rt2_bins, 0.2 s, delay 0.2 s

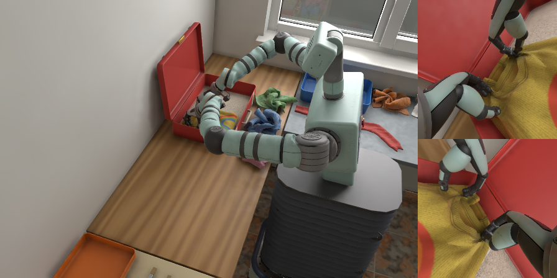R 597 -205 48, 0 0 -100, 96 28 0, 0, tips 12 44 100, 17 45 104, 4 47 104. L 601 -86 51, 0 0 -100, -94 35 0, 33, tips 12 -17 105, 18 -63 105, 4 -63 105. Base. Camera 145 1170 1171, 22 -71 -67, -94 -33 4

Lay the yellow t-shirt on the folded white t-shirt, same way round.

0 128 128 128 128 128 128 255 128 128 128 128 128 128 128 128 128 128 128 127 128 128 128 148 128 128 128 128 129 128 128 129 128 128 128 128
